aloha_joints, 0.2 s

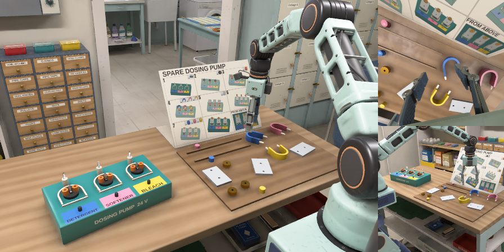R joints 24 52 8 69 -6 60 -56, 615 -211 98, 0 1 -100, 64 -77 -1, 76. Torso joints 344. Base. Camera -208 512 635, 78 -42 -46, -47 -88 3
[0.422, 0.906, 0.132, 1.197, -0.112, 1.050, -0.976, 0.55, 0.344, 0.000, 0.000, 0.000]

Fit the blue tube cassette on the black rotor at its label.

[0.451, 0.979, 0.113, 1.110, -0.099, 1.062, -0.952, 0.55, 0.344, 0.000, 0.000, 0.000]
